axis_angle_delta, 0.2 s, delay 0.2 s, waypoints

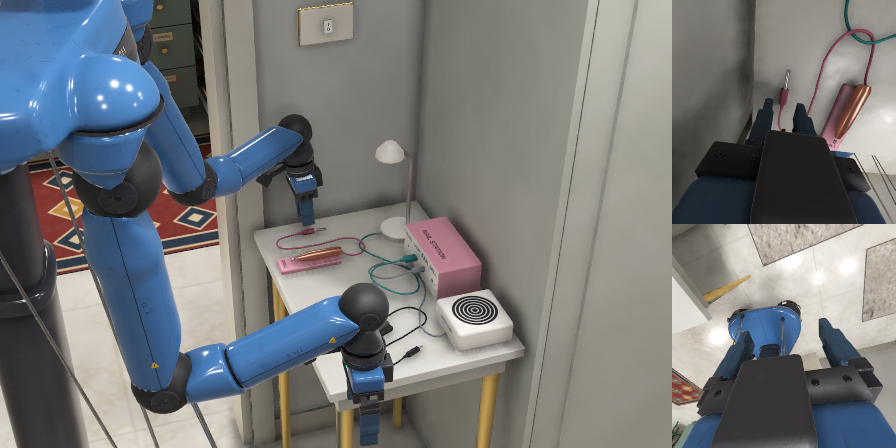R 409 -213 875, 0 0 -100, 0 -100 0, 94. L 428 526 773, 9 1 -100, 12 -99 0, 31. Base. Camera 165 -1335 2037, 15 81 -57, 98 -18 0

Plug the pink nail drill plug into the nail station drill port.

right position: 0.0 -0.1 0.0
left position: 0.0 0.0 -2.5
base: 0.0 0.0 0.0
